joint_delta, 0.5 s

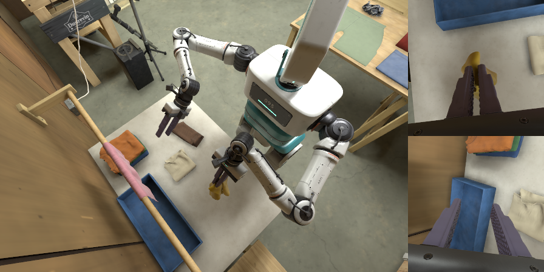R joints 92 66 -87 131 52 -73 -22, 522 -250 289, 71 2 -70, -70 -3 -71, 50. L joints 77 22 -61 113 61 -115 77, 477 81 292, 41 3 -91, 3 -100 -2, 9. Torso joints 403. Base. Camera 611 214 1152, -24 -35 -91, -78 62 -4

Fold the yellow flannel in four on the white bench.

R507499505498511495495500 L573487484465588507530496 T494 B500500500
